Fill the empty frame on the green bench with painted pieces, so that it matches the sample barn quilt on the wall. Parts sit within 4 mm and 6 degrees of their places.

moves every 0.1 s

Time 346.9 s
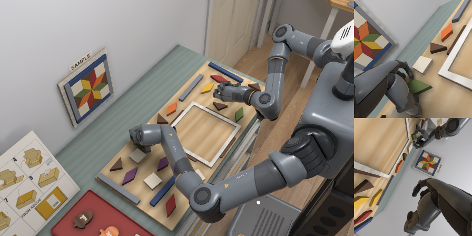C550 R549747497487530595401505485025t517518608i527575609m506544575r487540567e611713536 L465786454500600501552500414028t518484608i527424609m506456575r487459567e521722357

R499513486492500492500e468462492
R504512492495503492500e470458491
R509510500497506493500e472454488
R512507507500508494500e477454487
R513503514502510494500e482455485
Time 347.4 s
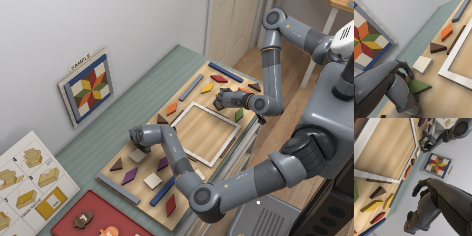C550 R552753494498537593402516491025t517518608i527575609m506544575r487540567e595690531 L465786454500600501552500414028t518484608i527424609m506456575r487459567e521722357

R515499519504512496500e484456482
R516495522506513498500e487459481
R515491523507513499500e491462482
R514489523507513500500e495468485
R512489521506511502500e497473486
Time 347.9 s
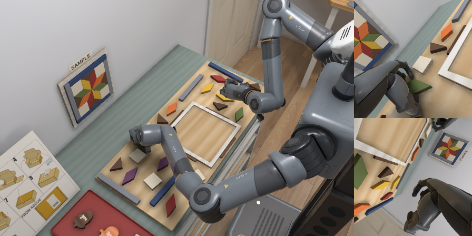C550 R561749506520526594403519516025t517518608i527575609m506544575r487540567e589669522 L465786454500600501552500414028t518484608i527424609m506456575r487459567e521722357

R510490517505509502500e498478488
R508492512504507501500e499485491
R505494507503505501500e499492494
hold
hold
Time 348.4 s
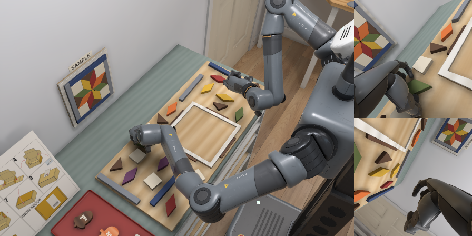C550 R565745512530521593405514528025t517518608i527575609m506544575r487540567e589662518 L465786454500600501552500414028t518484608i527424609m506456575r487459567e521722357

hold
hold
R499501499499499500500
R497504494497498499500e500506503
R493509486495496497500e499513506
R488513479492494496500e499521509
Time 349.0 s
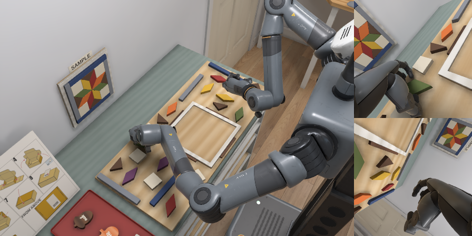C550 R563747509528524593405517524025t517518608i527575609m506544575r487540567e589665519 L465786454500600501552500414028t518484608i527424609m506456575r487459567e521722357

R484515473488492496500e502527513
R481515469486490496500e504533516
R479514467485489497500e506539516
R476510468485489498500e509542516
R474505473486489500500e514545517
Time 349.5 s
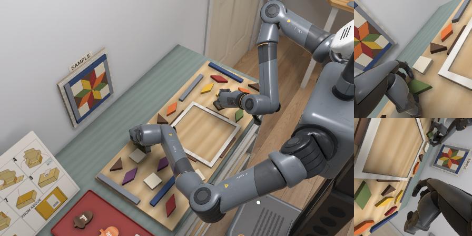C550 R552756492515545588404527502025t517518608i527575609m506544575r487540567e591683526 L465786454500600501552500414028t518484608i527424609m506456575r487459567e521722357

R473500480488490501500e518548516
R473496490490492503500e521546514
R475493500492495504500e523541512
R478492509495496504500e525538510
R482492516497497504500e525535506
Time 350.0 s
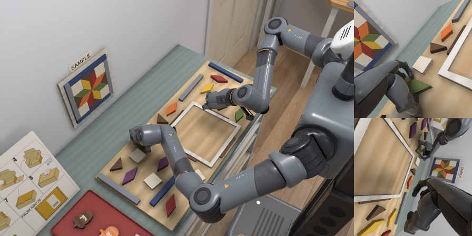C550 R538754488502560580404523486025t517518608i527575609m506544575r487540567e601706533 L465786454500600501552500414028t518484608i527424609m506456575r487459567e521722357

R486494519499499504500e524530505
R491495520501500503500e520523503
R494496517e515516502
R496498511501500502500e510510501
R498499505e504505500
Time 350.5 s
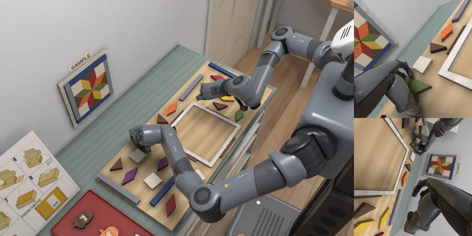C550 R533752497499560580403519485025t517518608i527575609m506544575r487540567e611717534 L465786455500600501552500414028t518484608i527424609m506456575r487459567e521722357

hold
hold
hold
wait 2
R500500501
R499499502499499501500e506504501
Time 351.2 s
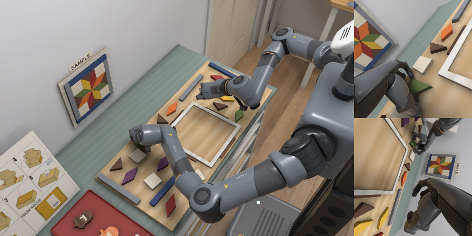C550 R533752498499560580403518485025t517518608i527575609m506544575r487540567e611717535 L465786454500600501552500414028t518484608i527424609m506456575r487459567e521722357

R498499504499497502500e511506502
R498499506499496503500e514507503
R498498508499495503500e518508504
R497497510500494504500e522510504
R497495514501492506500e527510504
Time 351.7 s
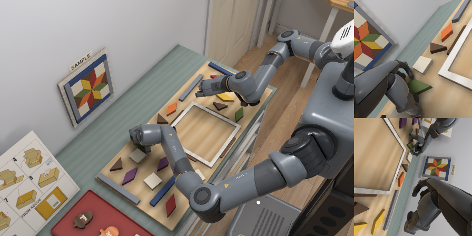C550 R531751501489561578404513477025t517518608i527575609m506544575r487540567e619722536 L465786454500600501552500414028t518484608i527424609m506456575r487459567e521722357

R499494517502491507500e531510503
R500491519504491507500e534510503
R502489521507490507500e537508502
R504487523511489508500e541507501
R507484523514488508500e543504500
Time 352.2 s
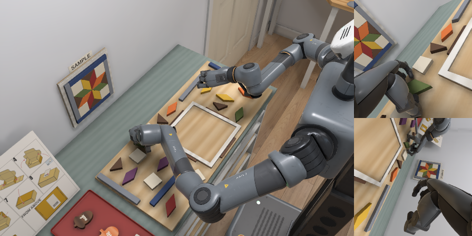C550 R531746512468550580408504461025t517518608i527575609m506544575r487540567e638726537 L465786454500600501552500414028t518484608i527424609m506456575r487459567e521722357

R511481522518487507500e545501498
R514480520522486507500e547497496
R516479515526485506500e547493495
R518478510530484504500e546489494
R519473505537482502500e544482494
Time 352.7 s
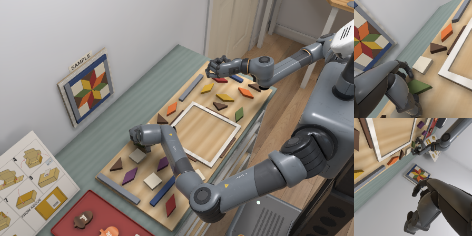C550 R537733521442511581421517441025t517518608i527575609m506544575r487540567e663723535 L465786455500600501552500414028t518484608i527424609m506456575r487459567e521722357

R519464501548480501500e542474494
R516457495560480500500e536468496
R513457486567480499500e528462498
R511465476571479498500e521459498
R510480465572477496500e515459498
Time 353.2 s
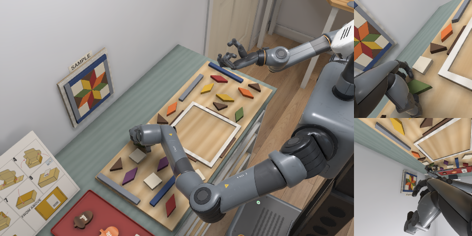C550 R545711514418449526443576469025t517518608i527575609m506544575r487540567e680705533 L465786455500600501552500414028t518484608i527424609m506456575r487459567e521722357

R511496458572475495500
R513512456570473494500
R515525459568472492500
R517535465566470492500e492463500
R520541472563468491500e489471500
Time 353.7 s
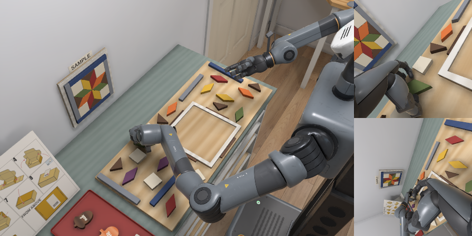C550 R552720489426493433449571550025t517518608i527575609m506544575r487540567e681682532 L465786454500600501552500414028t518484608i527424609m506456575r487459567e521722357

R522543482559468492500e486473500
R522542491555469492500e482473501
R520538498551469492500e479476501
R517533504546471493500
R514528508541473493500e477482502
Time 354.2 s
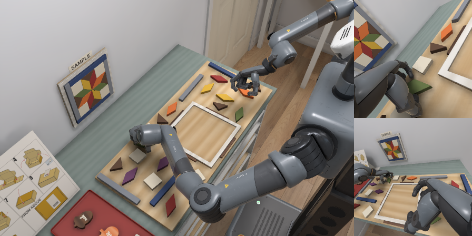C550 R565744485472574439422520560025t517518608i527575609m506544575r487540567e671669533 L465786454500600501552500414028t518484608i527424609m506456575r487459567e521722357

R511521511537475495500e480487501
R508515512533477495500e481490501
R503510511528480497500e482492501
R501507510523483497500e484494501
R500504508519486498500e488496501
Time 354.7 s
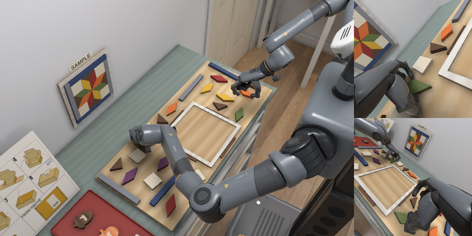C550 R569753493496599484404501530025t517518608i527575609m506544575r487540567e662664534 L465786454500600501552500414028t518484608i527424609m506456575r487459567e521722357

R499502506515490499500e490497501
R499502504511493499500e491498501
R499501503506496499500
R500500501502498500500
hold
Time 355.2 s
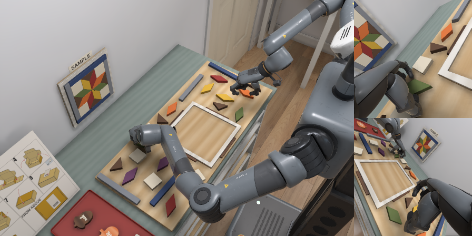C550 R569754495499600501402499518025t517518608i527575609m506544575r487540567e658663534 L465786454500600501552500414028t518484608i527424609m506456575r487459567e521722357

hold
hold
R499507500
R499515500e482492498
R500526500e470488497
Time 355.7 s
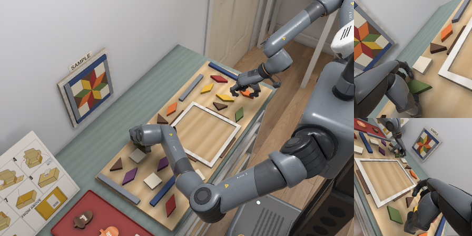C550 R569757495499600501402498518025t517518608i527575609m506544575r487540567e655662534 L465786455500600501552500414028t518484608i527424609m506456575r487459567e521722357

R500532500e461490496
R500533500e461496497
R500529500500501500500e469504499
R500520500
R501510499
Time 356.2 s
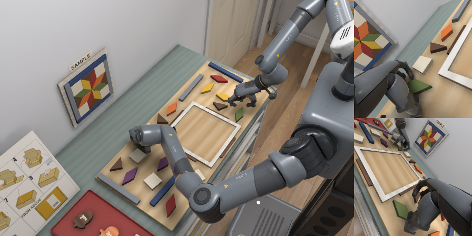C550 R568773495499600501402499518025t517518608i527575609m506544575r487540567e638661533 L465786454500600501552500414028t518484608i527424609m506456575r487459567e521722357

R501503500
hold
R500500500
hold
hold
hold
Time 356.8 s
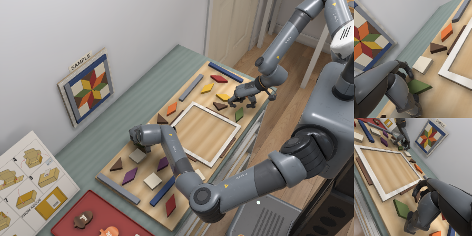C550 R569774495499600501402499518025t517518608i527575609m506544575r487540567e637662533 L465786454500600501552500414028t518484608i527424609m506456575r487459567e521722357

R500493500
R500485500
R500475500
R500468501
R500468501
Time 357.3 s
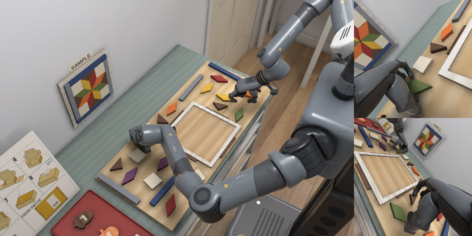C550 R568764496498600501402498518025t517518608i527575609m506544575r487540567e646657532 L465786454500600501552500414028t518484608i527424609m506456575r487459567e521722357

R501472500
R500481499
R500489500
R500496500
hold
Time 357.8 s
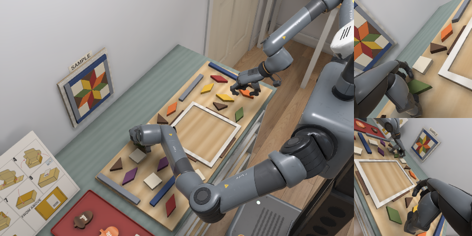C550 R569755495498600501402498518025t517518608i527575609m506544575r487540567e655656531 L465786455500600501552500414028t518484608i527424609m506456575r487459567e521722357

hold
hold
hold
R500500500497501500500
R501500499493504500500
R502499499488508501500
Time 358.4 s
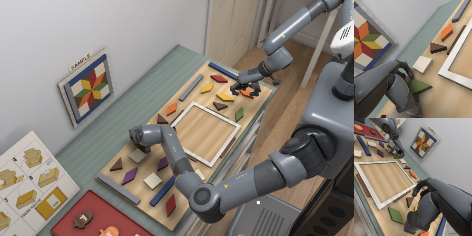C550 R569755495498600494403500522025t517518608i527575609m506544575r487540567e656658531 L465786454500600501552500414028t518484608i527424609m506456575r487459567e521722357

R502497498483511503500
R501495498477513504500
R498492497473516506500
R494488498469518509500
R490483501466521511500e537534498
